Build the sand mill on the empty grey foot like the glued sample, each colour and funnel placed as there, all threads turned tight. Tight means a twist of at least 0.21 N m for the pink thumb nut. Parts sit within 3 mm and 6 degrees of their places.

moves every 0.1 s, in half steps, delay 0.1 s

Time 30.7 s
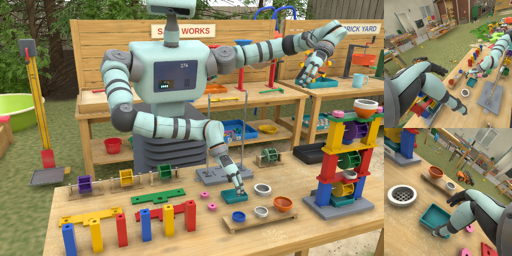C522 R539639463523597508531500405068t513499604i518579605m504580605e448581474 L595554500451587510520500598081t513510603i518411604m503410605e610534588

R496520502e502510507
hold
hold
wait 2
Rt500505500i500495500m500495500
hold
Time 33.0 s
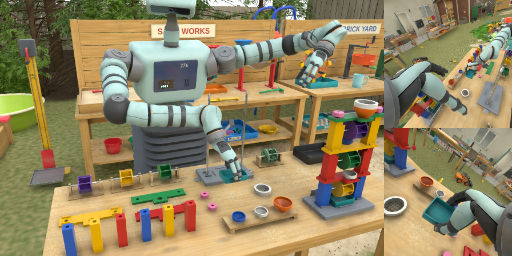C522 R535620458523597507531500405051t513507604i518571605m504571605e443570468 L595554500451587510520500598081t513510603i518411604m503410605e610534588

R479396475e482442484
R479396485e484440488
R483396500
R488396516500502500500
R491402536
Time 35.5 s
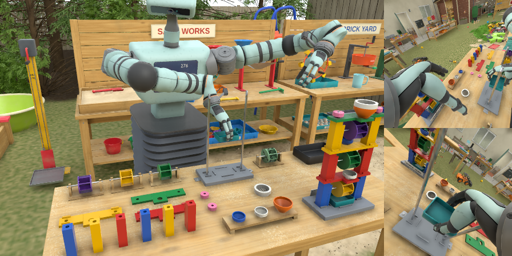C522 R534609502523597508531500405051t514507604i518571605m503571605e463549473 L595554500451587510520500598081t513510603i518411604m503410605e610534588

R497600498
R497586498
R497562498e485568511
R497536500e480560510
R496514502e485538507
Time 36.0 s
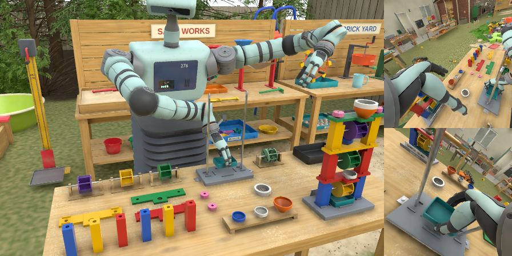C522 R534634501523597507531500405051t514507604i517571605m503571605e462569475 L595554500451587510520500598081t513510603i518411604m503410605e610534588

Re490522503
Re490518503
hold
Rt500518498
hold
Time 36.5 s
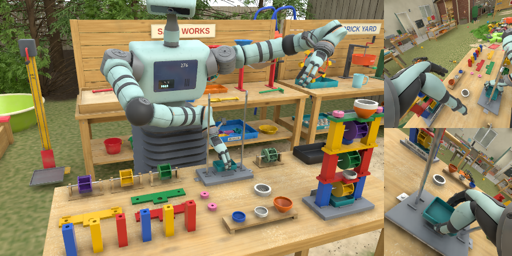C522 R534636501523597507531500405051t514507604i517571605m503571605e459576476 L595554500451587510520500598081t513510603i518411604m503410605e610534588

hold
R498504499500498500500
R500510497500496500500
R498512499
R497512500
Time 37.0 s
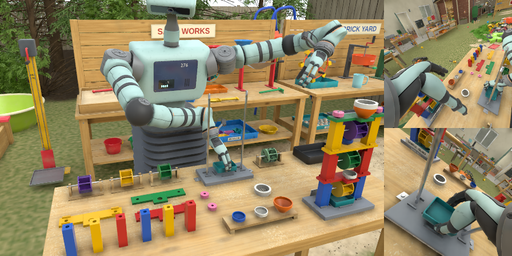C522 R534638501523597508532500405051t513507604i517571605m503571605e459577477 L595554500451587510520500598081t513510603i518411604m503410605e610534588

R497510500
R497508500
R497504500
R499502502
hold
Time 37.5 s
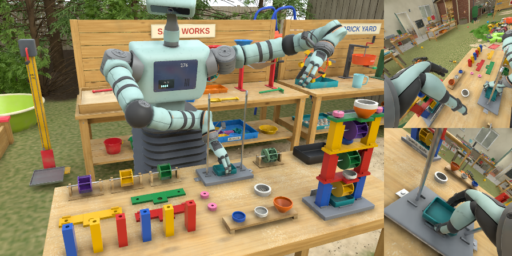C522 R534641500523597507532500405051t513507604i517570605m504571605e458578477 L595554500451587510520500598081t513510603i518411604m503410605e610534588

hold
hold
Rt500509500i500494500m500497500
R497500500t500501500i500501500m500500501
R497498500t500499500m500501500
Rt500499500i500502500m500502500
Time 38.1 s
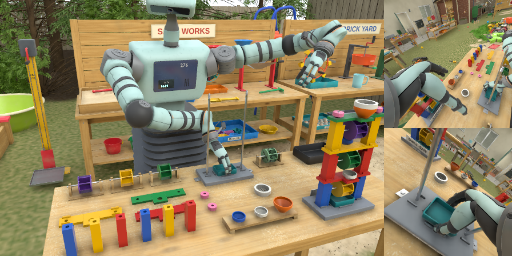C522 R534641500523597507532500405053t513506604i518571605m504571605e459578477 L595554500451587510520500598081t513510603i518411604m503410605e610534588

R499496502t500499500i500502500m500503500
Rt500498500i500503500m500504500
R497492500t500495500i500506500m500507501
R497486500t500496500i500505500m500505501
R498470503
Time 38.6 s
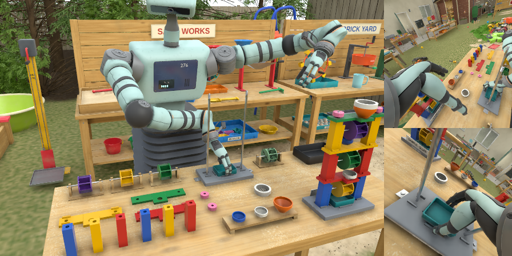C522 R534640500523597508532500405063t513502604i518577605m504577605e458578477 L595554500451587510520500598081t513510603i518411604m503410605e610534588

R498446503500498500500
R502420504498494503500
R504400505498488506500e513434482
R506390509498484506500e515422483
R506388512497482508500
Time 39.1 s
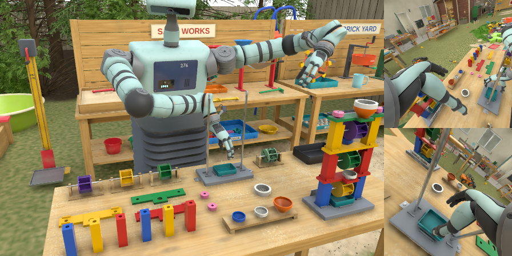C522 R535621501520598508538500408066t513500604i518578605m504579605e459568474 L595554500451587510520500598081t513510603i518411604m503410605e610534588

R506390512496482509500
R507390510496482509500
R507390510495482506500
R506390509495480506500
R504392501494478508500
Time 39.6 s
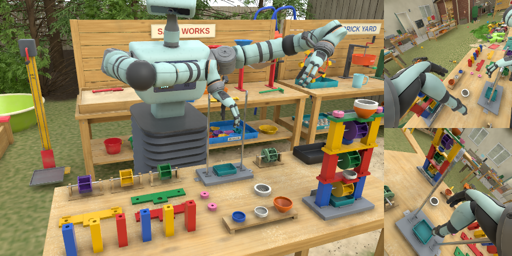C522 R537590504511599507554500416066t513500604i518578605m504579605e463546472 L595554500451587510520500598081t513510603i518411604m503410605e610534588

R499396487493476510500e486452499
R492412464493472510500e471482489
R483436438490468510500
R476470415490468510500
R471496401488470509500
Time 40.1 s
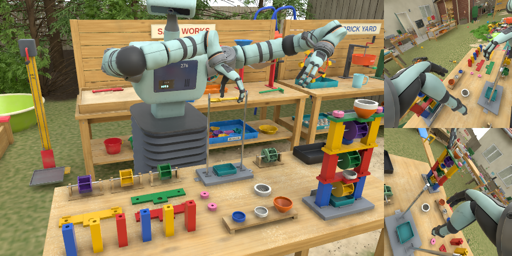C522 R535568494501600501574500433066t513500604i518578605m504579605e456535470 L595554500451587510520500598081t513510603i518411604m503410605e610534588

R468516402490474507500
R468526405491476506500
R468528405489476505500e451566489
R468530405488476506500e456562495
R468530405488476506500
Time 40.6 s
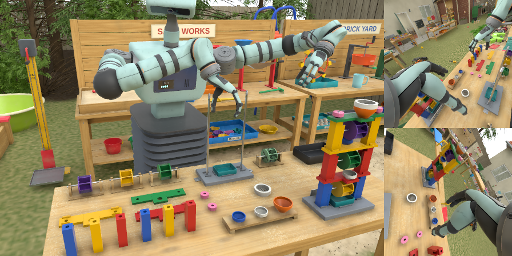C522 R527574466495600491588500453066t513500604i518578605m504579605e440550465 L595554500451587510520500598081t513510603i518411604m503410605e610534588

R467530406488476503500
R462534407488474503500
R455536412488474503500
R446540421486474502500
R438546429486472502500
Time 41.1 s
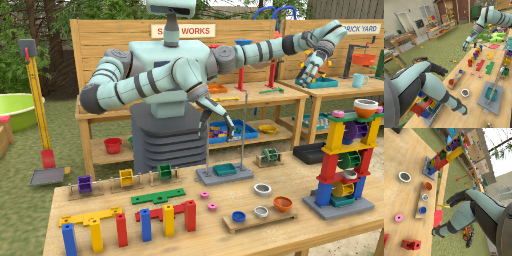C522 R517584440495598480597500476066t513500604i518578605m504579605e429562465 L595554500451587510520500598081t513510603i518411604m503410605e610534588

R428550442486472502500
R419554455486472502500
R413556470486472502500
R411556482487472501500
R409558488488474499500
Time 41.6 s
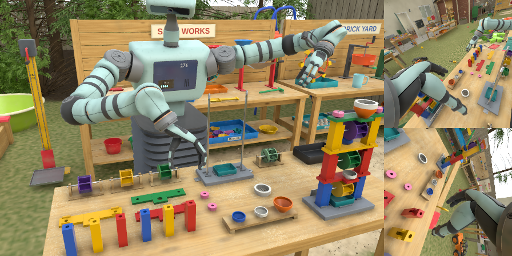C522 R496599426501594467600500502066t513500604i518578605m504579605e411573469 L595554500451587510520500598081t513510603i518411604m503410605e610534588

R408558494488476499500
R409558495488476499500e438538541
R412556495488476499500e448534541
R429544495491480498500
R451530496493486500500
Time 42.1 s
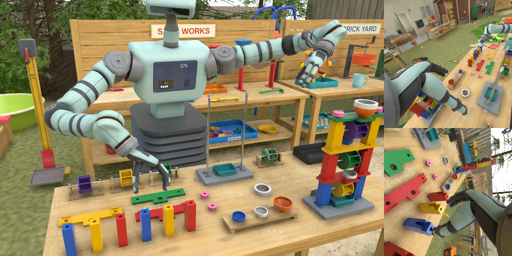C522 R472616424511590458597500525066t513500604i518578605m504579605e392583480 L594554500451587510520500598081t513510603i518411604m503410605e610534588

R476516499
R492502501
hold
hold
hold
hold
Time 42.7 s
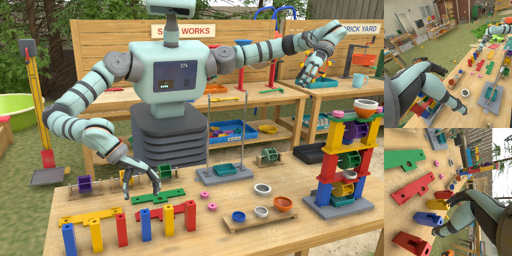C522 R467619423513589457596500529066t513500604i518578605m504579605e388584483 L594554500451587510520500598081t513510603i518411604m503410605e610534588

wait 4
R501506498500498500500t500506500i500494500m500495500
R504514495t500512500i500488500m500489500
R505516494t500512500i500487500m500488500
R503516492498498499500t500501500i500499500m500499500
R503516492t500505500i500497500m500498500
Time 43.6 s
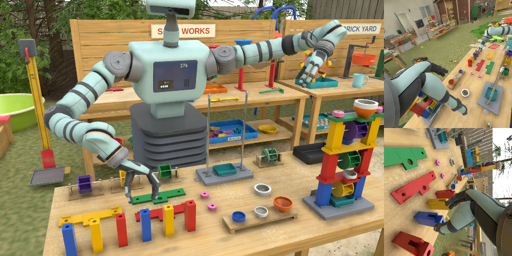C522 R468622422513589457595500530044t513511605i518567605m504568606e391586483 L594554500451587510520500598081t513510603i518411604m503410605e610534588

R503516492t500501500m500497500
R503514492t500504500i500495500m500495500
R503518492500498500500i500498500m500499500
R504524491t500509499i500495499m500497499
R505530486t500501500i500499500m500499500
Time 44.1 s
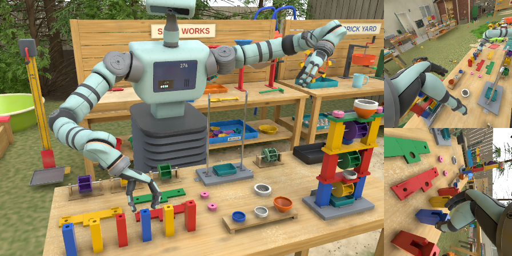C522 R469627419514589457595500532040t513513605i518564605m504566606e394588483 L594554500451587510520500598081t513510603i518411604m503410605e610534588

R505534484t500506499i500496499m500496499
R505532484t500498500i500502500m500499500
R503518490
R500504497
hold
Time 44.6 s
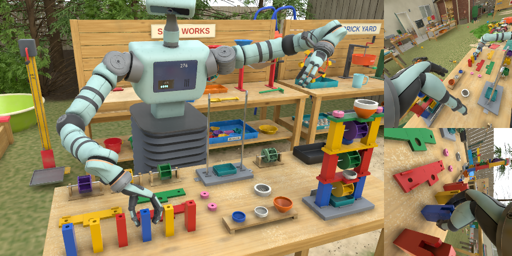C522 R471636415515589457595500532034t513517604i518563605m504563605e400592482 L595554500451587510520500598081t513510603i518411604m503410605e610534588

hold
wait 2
Rt500505500i500496500m500495500
hold
Rm500495500
Rt500503500i500497500m500495500
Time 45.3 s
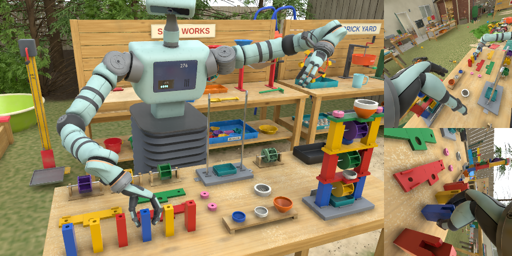C522 R471636415514589457595500532027t513520604i518560605m504559605e400592482 L594554500451587510520500598081t513510603i518411604m503410605e610534588

Rt500503500i500497500m500495500
Rt500503500i500497500m500495500
Rt500499500i500497500m499500500
Ri500497501m500501500
Ri500497501
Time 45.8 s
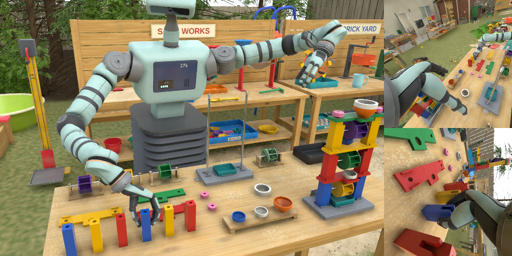C522 R471636415514589457595500532023t513520604i517556605m503555606e400592482 L595554500451587510520500598081t513510603i518411604m503410605e610534588

Ri500496500
Ri500493500
Rt500506499i500496499m500498499
Rt501517496i500491497m500494498
Rt503527491i499486493m500491496
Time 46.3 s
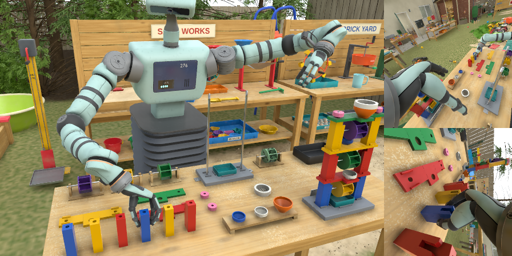C522 R471636415514589457595500532022t513520604i518552606m504555605e400592482 L595554500451587510520500598081t513510603i518411604m503410605e610534588

R499482502t503527490i499483493m500492497
R499452502i499482492m500492497
R503426512500506500500i500482493
R506410529500514500500
R511406545500524500500
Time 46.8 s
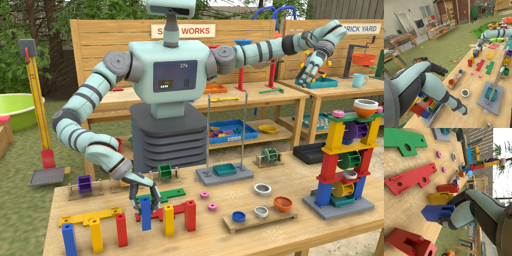C522 R471624417513589457596500528018t513522604i518553605m503554605e397588481 L594554500451587510520500598081t513510603i518411604m503410605e610534588

R518410560500530500500
R520414567501534498500
R520414567501536498500e488466493
R520414567500536500500e501466486
R520414567500536500500
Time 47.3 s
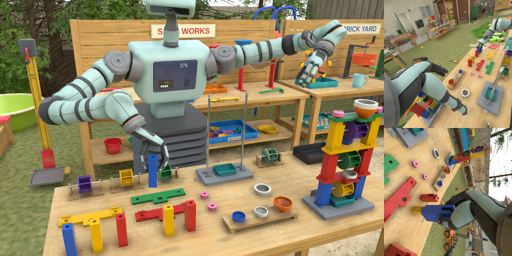C522 R476600433499589454600500498018t513522604i520552605m503554605e388577480 L594554500451587510520500598081t513510603i518411604m503410605e610534588

R520418567501536498500
R520416567501536498500
R520414567503536500500
R520414567503536500500
R520414567502536501500t504526491i497482493m501491497
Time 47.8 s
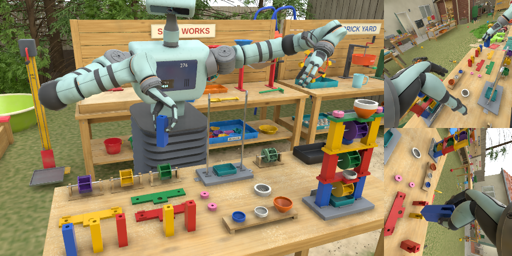C522 R482578451484589457593500464018t512522604i520552605m503554605e395562472 L594554500451587510520500598081t513510603i518411604m503410605e610534588

R520414567502536501500
R521414565500536500500
R523416567500536500500
R527422567503538500500
R536430566501538498500
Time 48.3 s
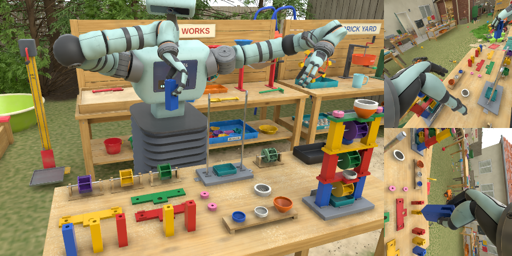C522 R488555470470589465576500435018t514522604i517553605m504553605e414528467 L595554500451587510520500598081t513510603i518411604m503410605e610534588

R546440566501536498500
R555452563501536498500e593406559
R567468561500536500500e603424566
R579486558500536500500e613442573
R581502552500532497500e609468568
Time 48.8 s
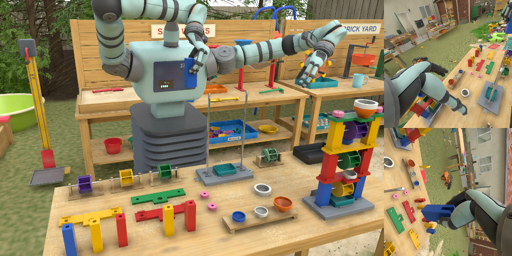C522 R506544489458589480545501411018t514522604i517553605m504553605e446494488 L595554500451587510520500598081t513510603i518411604m503410605e610534588

R575518543500526497500e599494555
R554526527500516497500e574510534
R525524513500506497500e539514511
R506516505501502498500e517512497
hold
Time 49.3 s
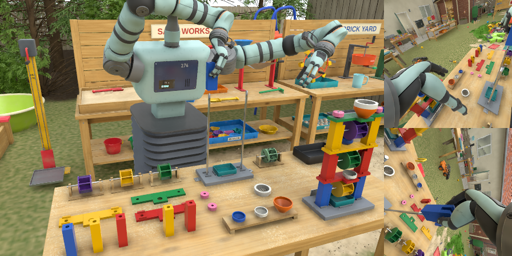C522 R519549495457589485532500405018t514522604i517553605m504553605e461493497 L595554500451587510520500598081t513510603i518411604m503410605e610534588

R496500502
hold
hold
hold
hold
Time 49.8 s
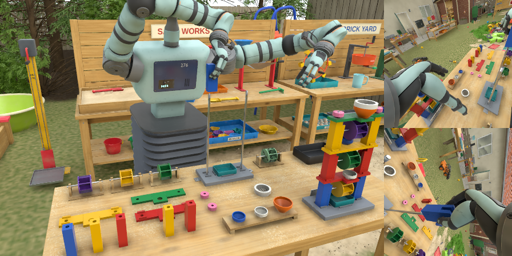C522 R519550496457589486532500405018t514522604i517553605m504553605e462494496 L595554500451587510520500598081t513510603i518411604m503410605e610534588

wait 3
R496496502
R494496501
hold
R497498500t502526490
hold
hold
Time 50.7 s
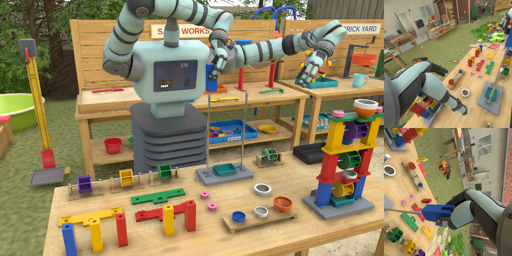C522 R518550495457589486532500405018t514522604i517553605m504553605e462494496 L595554500451587510520500598081t513510603i518411604m503410605e610534588

R496502502499496502500
R494506501499494504500
R494506501
R496504502
R499510502
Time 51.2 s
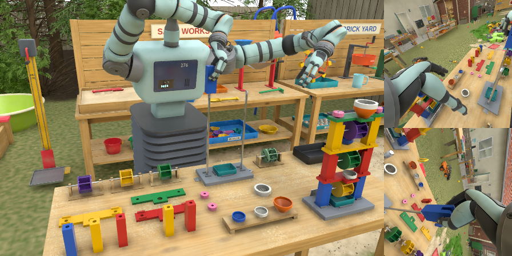C522 R518552495455588484534501406018t514522604i517553605m504553605e462494495 L595554500451587510520500598081t513510603i518411604m503410605e610534588

R499514502
R496508502
hold
hold
hold
R499524502
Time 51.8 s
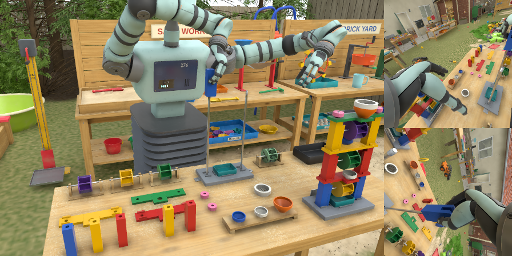C522 R518554495455588484534501406018t514522604i517553605m504553605e463495495 L595554500451587510520500598081t513510603i518411604m503410605e610534588

R499556502500500497500e520536480
R497576500e526550475
R497586500e529554477
R496592502500500500500t501526490e531556481
R496592502e533564482
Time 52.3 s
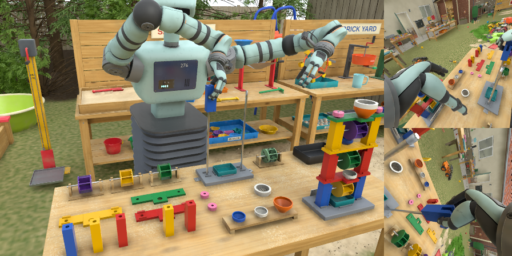C522 R518570495456588484534500406018t514522604i517553605m504553605e468504491 L595554500451587510520500598081t513510603i518411604m503410605e610534588

R498592503e529566481
R496590502e528566486
R496590502e523572485
R498592503
R496592502
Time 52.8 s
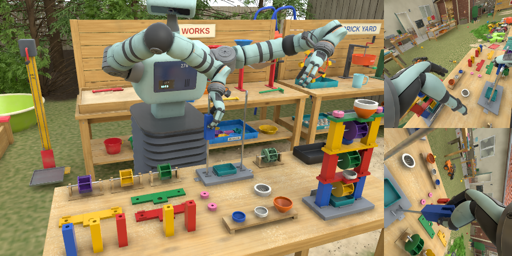C522 R518597495456588484534500406018t513522604i517553605m504553605e476522486 L595554500451587510520500598081t513510603i518411604m503410605e610534588

R497592500e516580492
R498590503e514584495
R497586500
R497568500
R496548502
